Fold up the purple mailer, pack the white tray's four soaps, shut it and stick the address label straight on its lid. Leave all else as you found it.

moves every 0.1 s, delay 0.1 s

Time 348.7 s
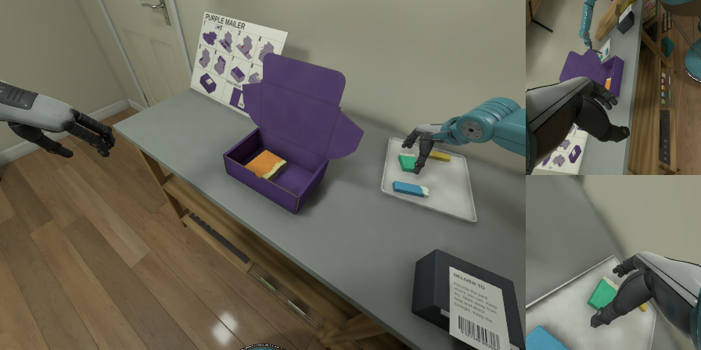C549 R612612365500600500518500598092t515495625i521601626m504603625e623545273 L419568324497597523401500486050t515485624i521421626m504420625e374556257 E500549

Rt500507501i500499500m500497500
Rt500498500i501504499m500501500
Rt500502500m500499500
Rt500495498i501507498m500498500
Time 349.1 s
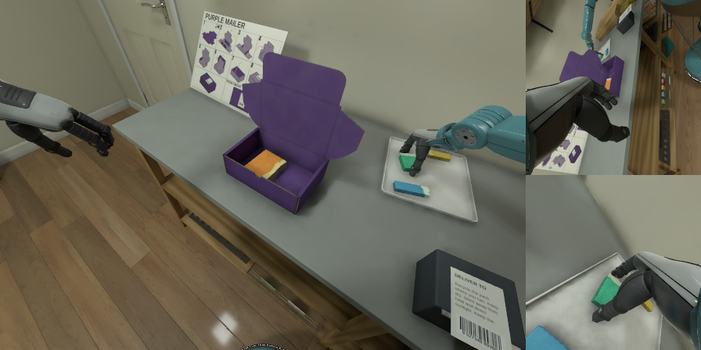C549 R612615366500600500517500599083t515500626i521595627m504601625e623545274 L419568324497597523401500486050t515485624i521421626m504420625e374556257 E500549

Rt501504499i500498499m500492500
Rt500508499i500492499m500488500
Rt500510500m500488500
Rt500511500m500488500
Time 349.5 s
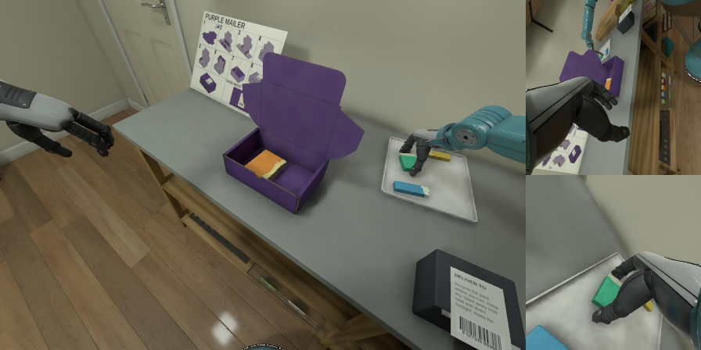C549 R612615365500600500517500599079t515501625i521595627m504594625e623545274 L419568324497597523401500486050t515485624i521421626m504420625e374556257 E500549

Rt500504500i500495499m500495500
Rt500498500i500489500m500500499
Rt500503500i500498501m500499500
Rt500509500i500498501m500497500
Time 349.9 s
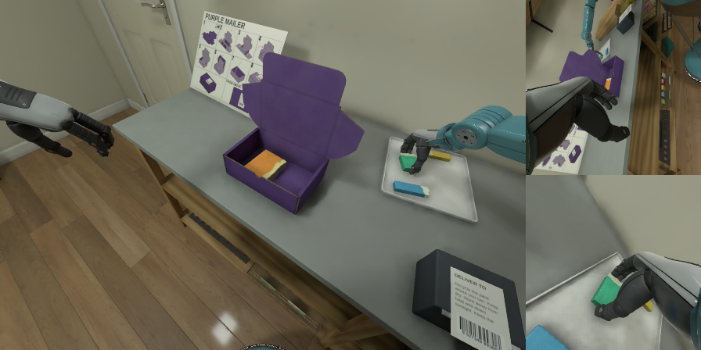C549 R612615365500600500517500599065t515507625i521587625m504587625e623545274 L419568324497597523401500486050t515485624i521421626m504420625e374556257 E500549

Rt500516499i500498500m500495500
Rt500513499i500495499
Ri500493499m500493499
Rm500492499
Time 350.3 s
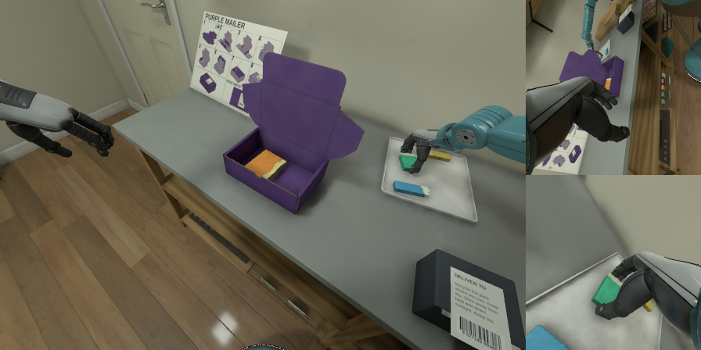C549 R612615365500600500517500599063t515509625i521587626m504587625e623545274 L419568324497597523401500486050t515485624i521421626m504420625e374556257 E500549

Rt500512499
Rm500493499
R500491500
R499475499
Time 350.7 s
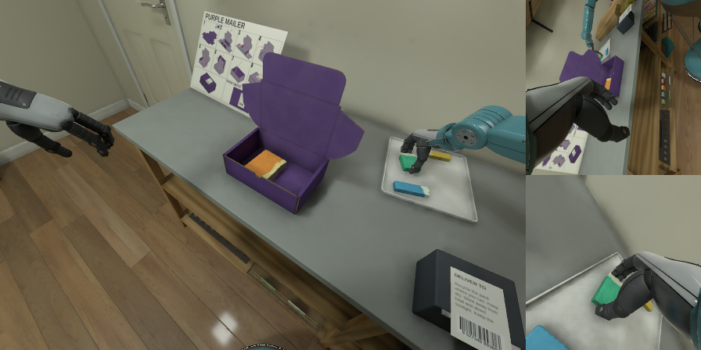C549 R612615365500600500517500599063t515509624i521586625m504586625e623545274 L419568324497597523401500486050t515485624i521421626m504420625e374556257 E500549

R492466492500497500500
R480470480500491500500
R471478469500487500500
R466481464500485500500
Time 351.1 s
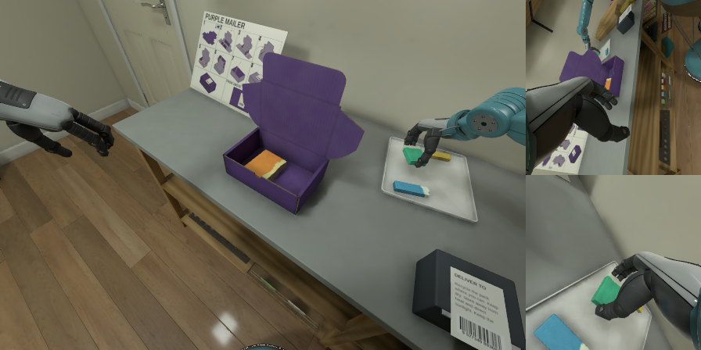C549 R606603360501600500509500600063t515509624i521586625m504586625e626542269 L419568324497597523401500486050t515485624i521421626m504420625e374556257 E500549

R464483462499484500500
R463483461499484501500
R463484461499484501500
R463484461499483500500e508494481
